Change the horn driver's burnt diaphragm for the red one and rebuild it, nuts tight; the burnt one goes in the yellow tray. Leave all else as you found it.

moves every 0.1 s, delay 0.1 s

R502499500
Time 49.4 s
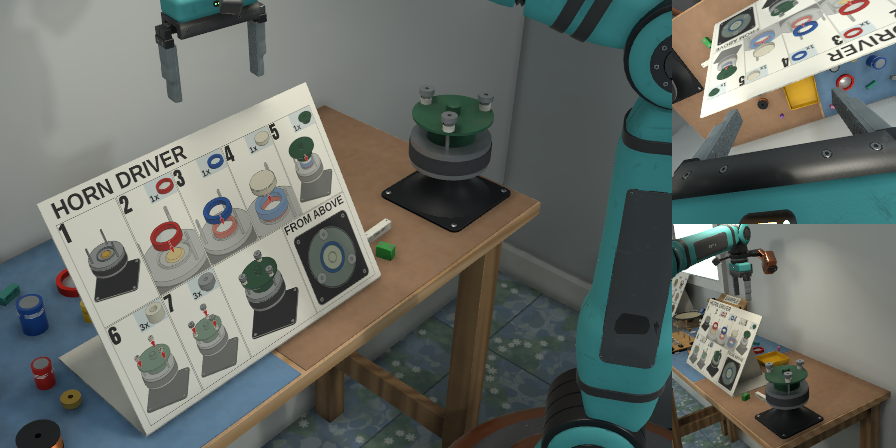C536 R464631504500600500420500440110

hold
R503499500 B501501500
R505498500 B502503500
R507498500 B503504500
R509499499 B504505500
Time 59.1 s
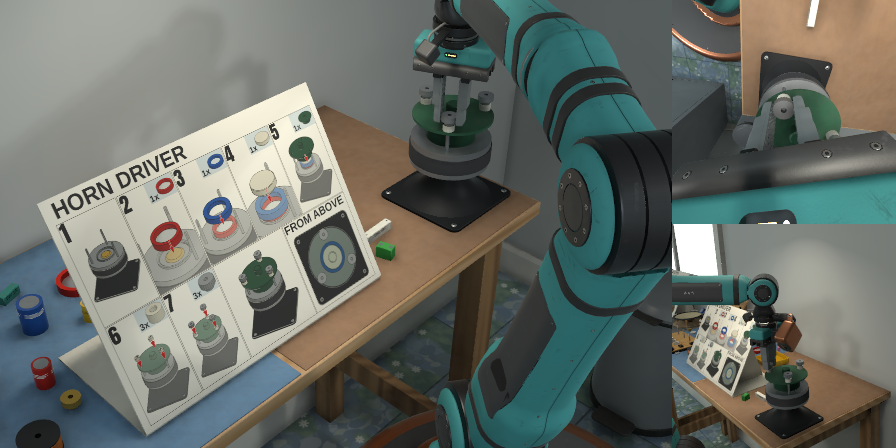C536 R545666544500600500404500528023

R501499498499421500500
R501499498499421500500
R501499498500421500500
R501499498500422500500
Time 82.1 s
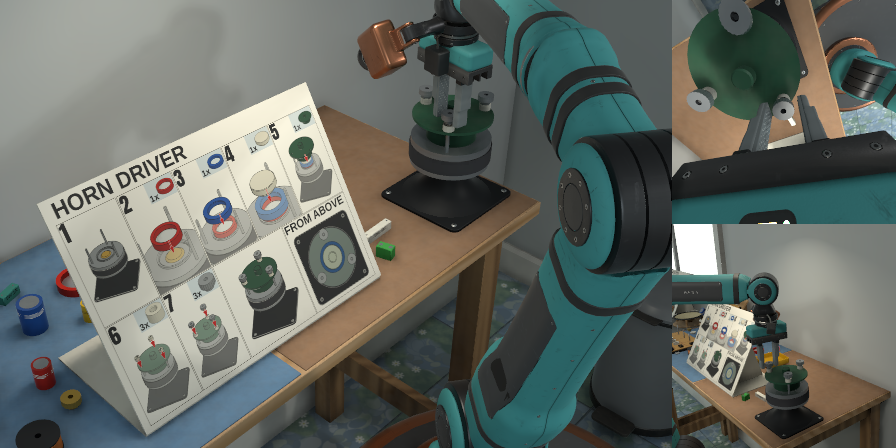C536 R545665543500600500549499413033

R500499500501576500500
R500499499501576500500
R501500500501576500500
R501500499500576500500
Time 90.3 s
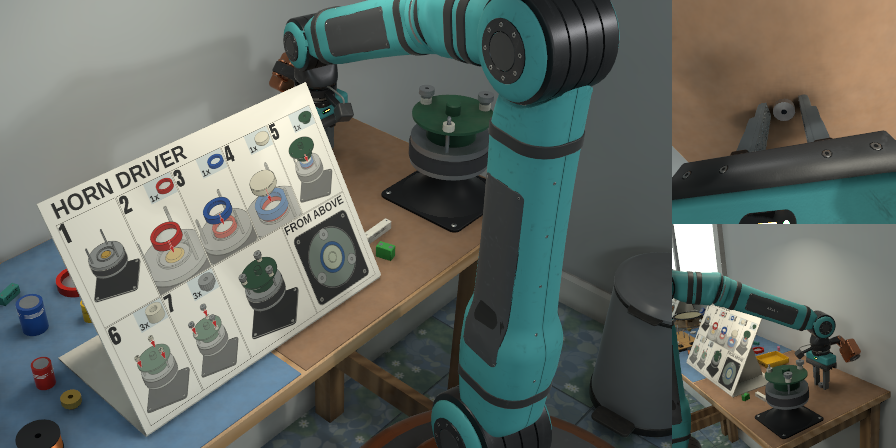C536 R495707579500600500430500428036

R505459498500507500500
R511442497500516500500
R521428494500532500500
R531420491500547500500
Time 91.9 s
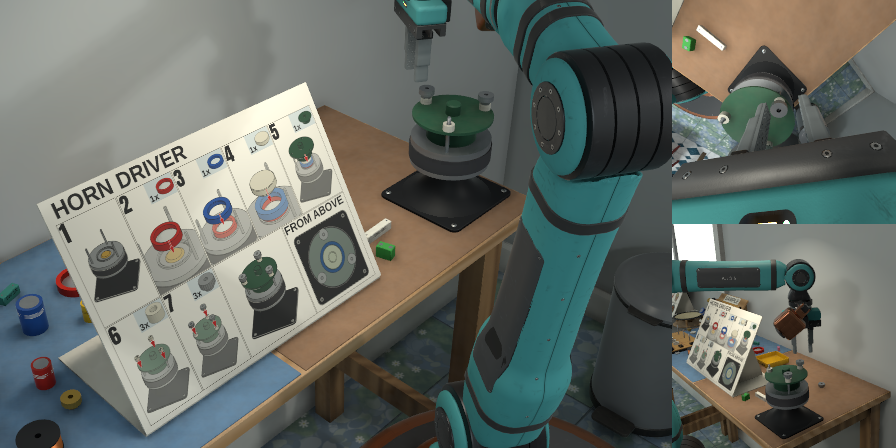C536 R536658567499600500486500599036

R547500487500572499500
R547500487500572499500
R545500487500569500500
R542499488500564500500
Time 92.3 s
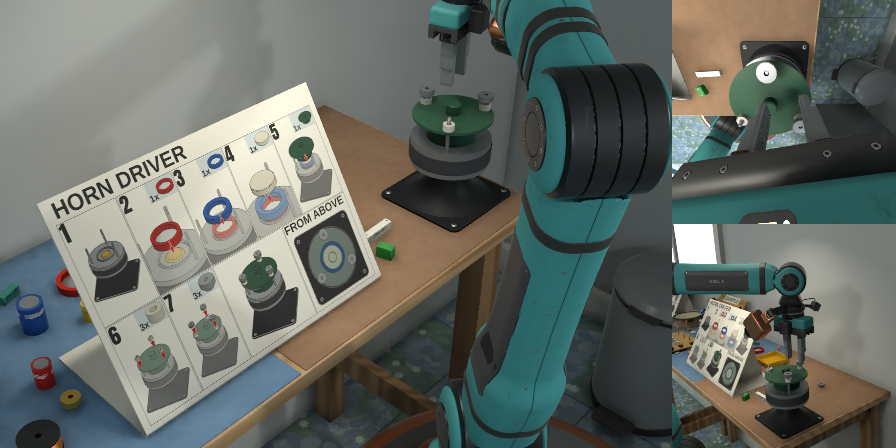C536 R550658564500600500559500581036

R534499490500552500500
R525502493499538500500
R515510495499522499500
R508518497500511499500
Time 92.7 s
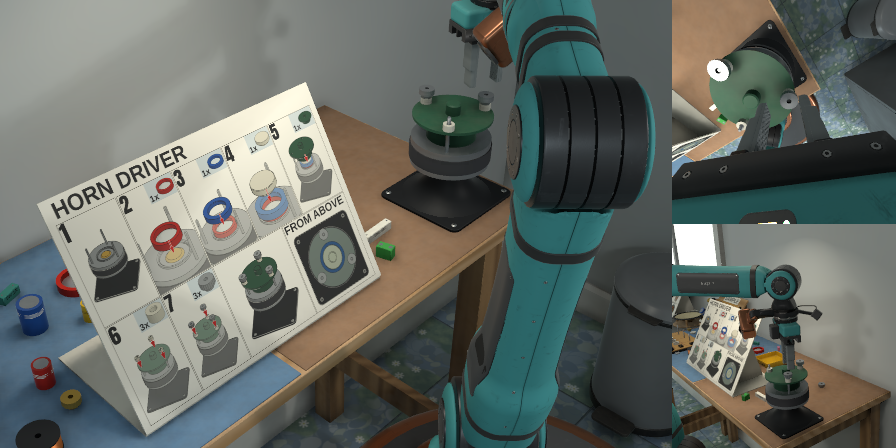C536 R560658561500600500593500538036

R504522498
R502520499
R501514498500500500500
hold
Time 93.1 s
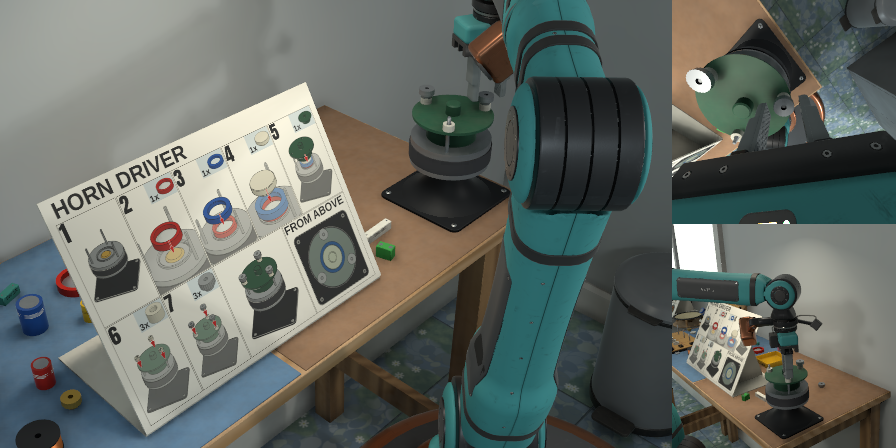C536 R562665560500600500595499532036

hold
hold
hold
R500499499500500500476
hold
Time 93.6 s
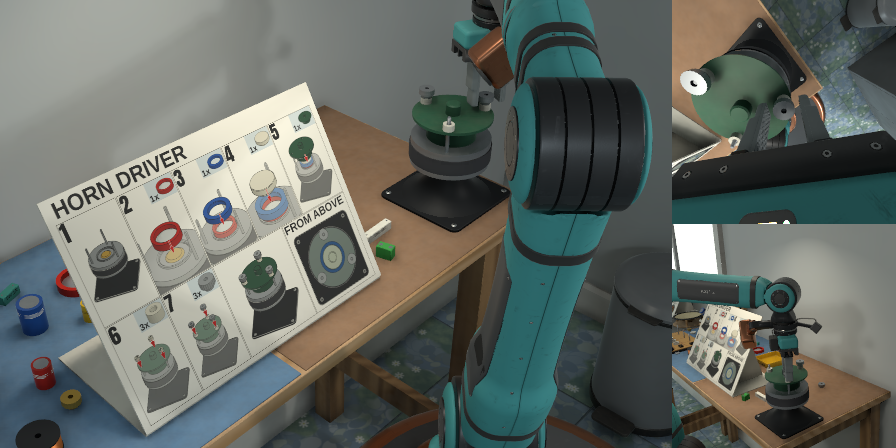C536 R562666560500600500595500532036

hold
hold
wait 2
R501499499500477500500
R501499499500454500500
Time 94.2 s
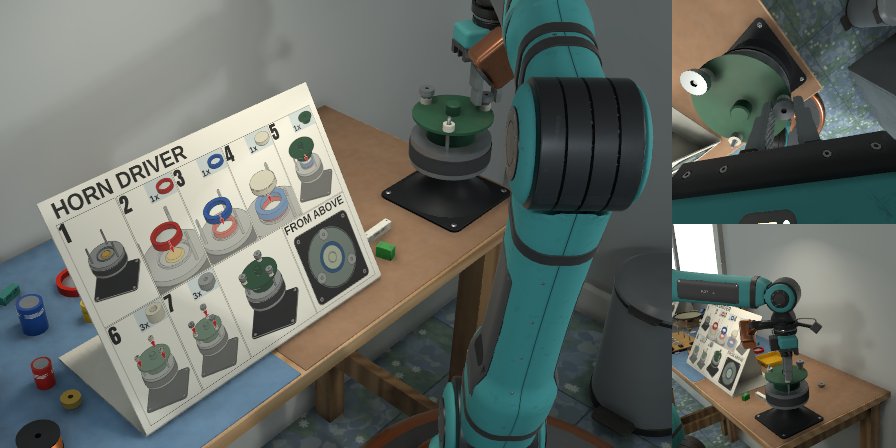C536 R561666560500600500595500532024

R501499499500434500500
R500499499500426500500
R500499499499423500500
R500499499499422500500
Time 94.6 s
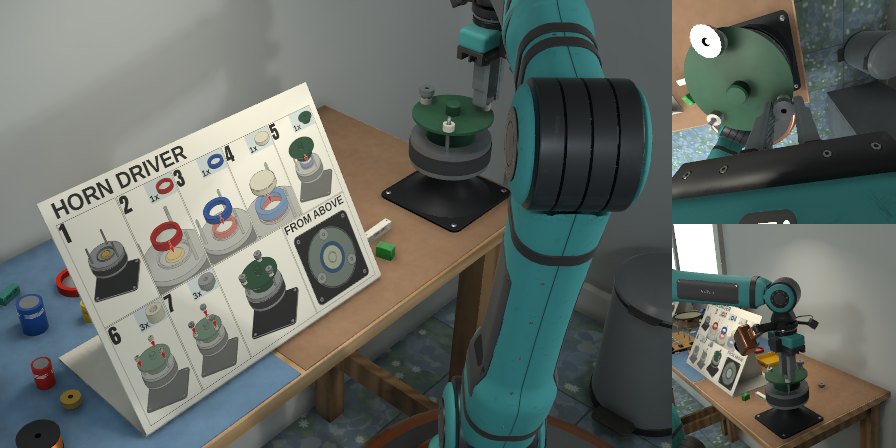C536 R562666560500600500563499578024

R500499499499422500500
R500499499500422500500
R500499499500421500500
R500499499499421500500
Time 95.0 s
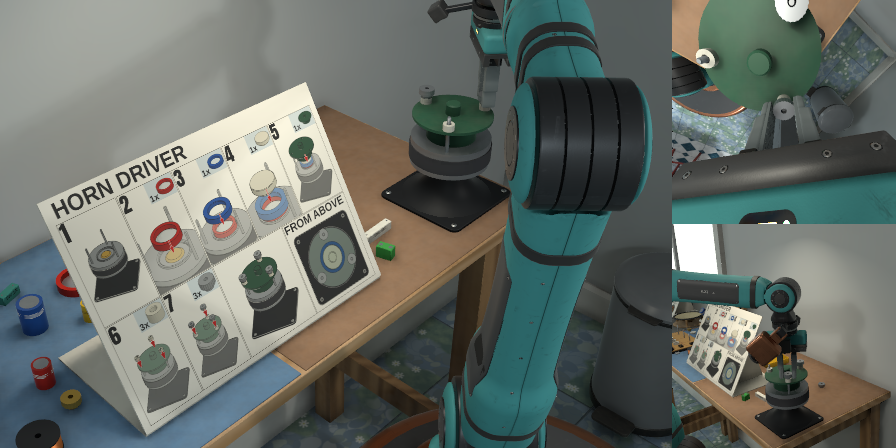C536 R562666560500600500485500599024

R500499499499421500500
R500499499499422500500
R500499499500422500500
R500499499500422500500
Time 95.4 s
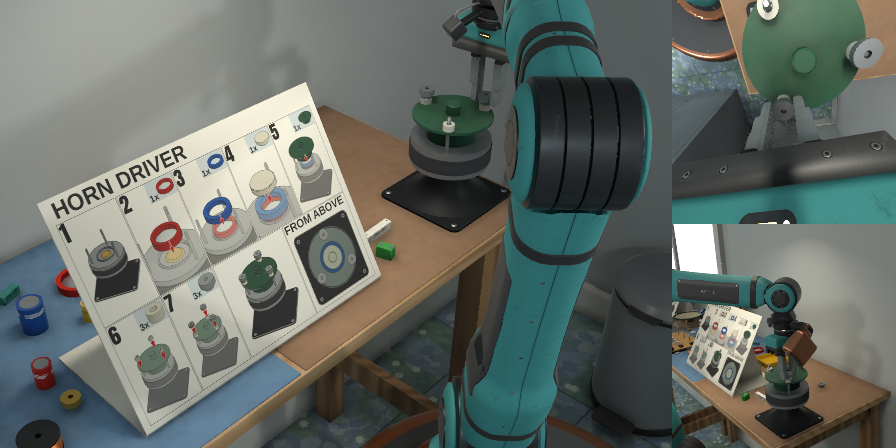C536 R562666561500600500416500555024

R501499498500422500500
R501499498500421500500
R501499498499421500500
R501499498499421500500
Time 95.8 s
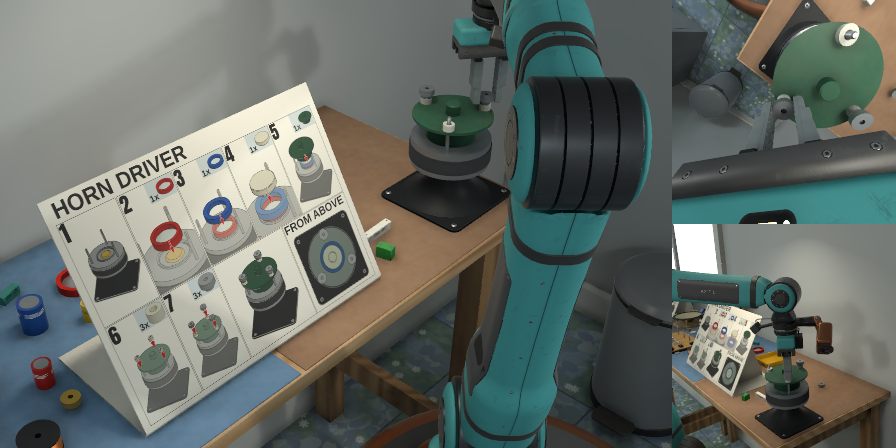C536 R561666561500600500406500465024

R501499498499422500500
R501499499499422500500
R501499499499422500500
R501499499499422500500
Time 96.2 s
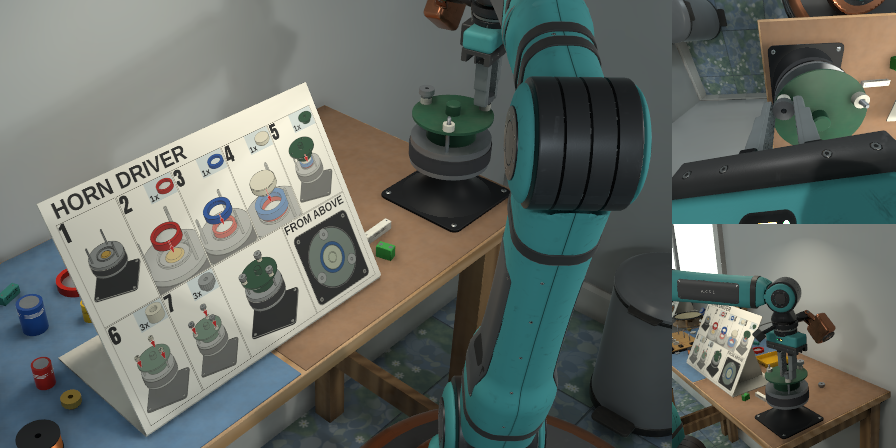C536 R561666560500600500463500407024

R501499499499422500500
R501499499499422500500
R501499499499421500500
R501499499499424500500
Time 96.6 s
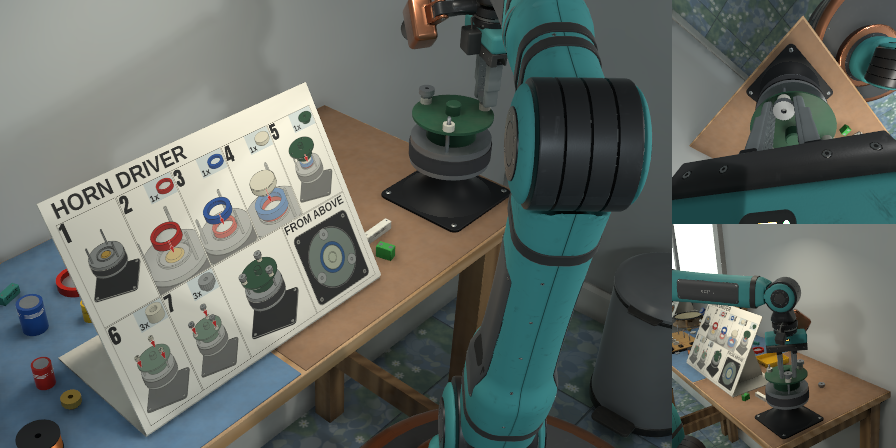C536 R561666560500600500535500406024

R501499499499439500500
R501499499499458500510
R501499499499476499500
hold
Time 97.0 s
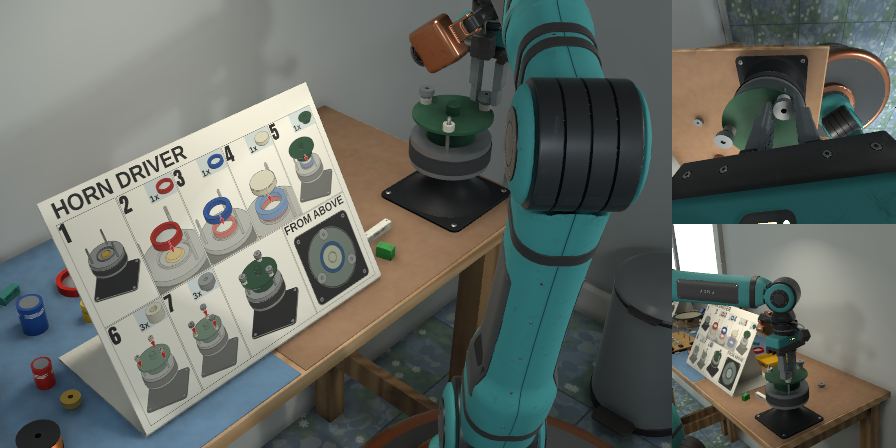C536 R561666560500600500589500454034

hold
R501499499500503500500
R501499499500523500500
R501499499501546500500
